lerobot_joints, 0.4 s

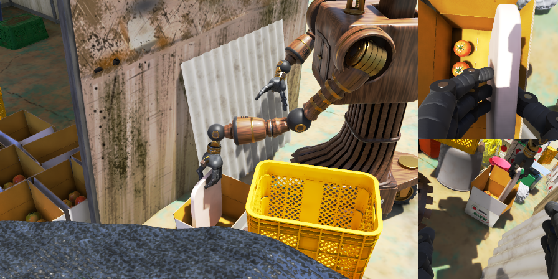R joints -52 64 115 -35 34 122, 294 -259 476, 38 83 -40, 89 -20 42, 126, tips 0 -75 145, 23 74 147, 0 74 147, -23 74 147. L joints 28 -12 54 -28 -75 154, 635 177 325, 17 27 -95, 81 -59 -2, 16, tips 0 32 145, 23 -2 146, 0 -1 146, -23 -1 146. Torso joints 401. Camera 681 1656 1539, -3 -83 -55, -100 5 -2
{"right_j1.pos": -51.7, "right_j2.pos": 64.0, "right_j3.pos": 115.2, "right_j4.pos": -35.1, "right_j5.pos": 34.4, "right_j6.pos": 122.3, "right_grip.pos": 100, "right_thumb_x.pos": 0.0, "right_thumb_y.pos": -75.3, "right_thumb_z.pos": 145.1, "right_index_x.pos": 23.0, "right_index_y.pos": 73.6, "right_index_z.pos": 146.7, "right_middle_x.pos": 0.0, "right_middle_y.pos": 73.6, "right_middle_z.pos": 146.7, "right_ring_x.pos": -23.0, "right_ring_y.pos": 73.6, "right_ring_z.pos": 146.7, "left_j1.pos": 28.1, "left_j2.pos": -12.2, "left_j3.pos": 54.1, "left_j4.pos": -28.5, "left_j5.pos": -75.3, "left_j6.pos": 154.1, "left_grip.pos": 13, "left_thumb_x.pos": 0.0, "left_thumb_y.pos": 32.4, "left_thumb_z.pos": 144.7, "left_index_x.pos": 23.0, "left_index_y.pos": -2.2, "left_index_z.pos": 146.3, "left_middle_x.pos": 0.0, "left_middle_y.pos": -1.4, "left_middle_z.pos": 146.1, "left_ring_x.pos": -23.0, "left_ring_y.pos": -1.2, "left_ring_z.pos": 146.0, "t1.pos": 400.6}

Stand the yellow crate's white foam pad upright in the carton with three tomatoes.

{"right_j1.pos": -51.6, "right_j2.pos": 63.8, "right_j3.pos": 115.1, "right_j4.pos": -35.3, "right_j5.pos": 34.5, "right_j6.pos": 122.5, "right_grip.pos": 100, "right_thumb_x.pos": 0.0, "right_thumb_y.pos": -75.3, "right_thumb_z.pos": 145.1, "right_index_x.pos": 23.0, "right_index_y.pos": 73.6, "right_index_z.pos": 146.8, "right_middle_x.pos": 0.0, "right_middle_y.pos": 73.6, "right_middle_z.pos": 146.8, "right_ring_x.pos": -23.0, "right_ring_y.pos": 73.6, "right_ring_z.pos": 146.8, "left_j1.pos": 30.2, "left_j2.pos": -12.1, "left_j3.pos": 49.2, "left_j4.pos": -28.6, "left_j5.pos": -73.0, "left_j6.pos": 155.8, "left_grip.pos": 1, "left_thumb_x.pos": 0.0, "left_thumb_y.pos": 23.4, "left_thumb_z.pos": 142.8, "left_index_x.pos": 23.0, "left_index_y.pos": 1.1, "left_index_z.pos": 145.0, "left_middle_x.pos": 0.0, "left_middle_y.pos": 3.6, "left_middle_z.pos": 144.0, "left_ring_x.pos": -23.0, "left_ring_y.pos": 4.5, "left_ring_z.pos": 143.3, "t1.pos": 400.6}
